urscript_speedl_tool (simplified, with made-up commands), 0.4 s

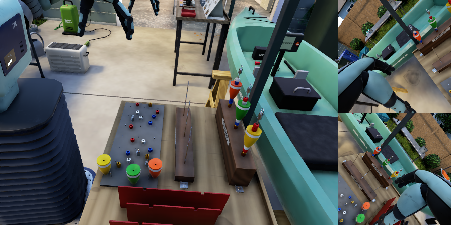R -124 170 465, 0 100 0, 99 0 14, 81, tips 13 -10 103, 18 89 104, 3 90 105. L -80 225 853, 0 100 -1, -99 0 -14, 81, tips 13 10 103, 18 -89 104, 3 -90 105. Base. Camera 616, 5 63 77, 100 -7 0

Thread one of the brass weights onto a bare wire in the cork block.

right: speedl(in_tool([-0.010, -0.002, 0.000, 0.00, 0.01, 0.00]), a=5)
right: rq_move(0)
right: set_thumb([0.000, 0.000, 0.000])
right: set_index([0.000, 0.000, 0.000])
right: set_middle([0.000, 0.000, 0.000])
left: speedl(in_tool([0.010, 0.002, -0.003, 0.00, -0.01, 0.00]), a=5)
left: rq_move(0)
left: set_thumb([0.000, 0.000, 0.000])
left: set_index([0.000, 0.000, 0.000])
left: set_middle([0.000, 0.000, 0.000])
set_base([-0.042, -0.200, 0.000])
